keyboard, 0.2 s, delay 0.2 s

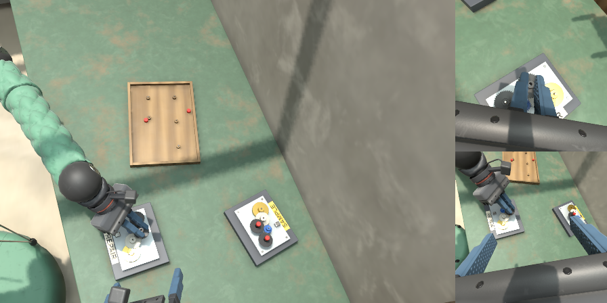R -25 821 121, 14 67 73, 90 -39 18, 110. L -57 1048 284, 62 74 -27, -40 0 -91, 10. Camera 1143, 13 89 43, 99 -15 0

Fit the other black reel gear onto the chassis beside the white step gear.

L> f9 x10
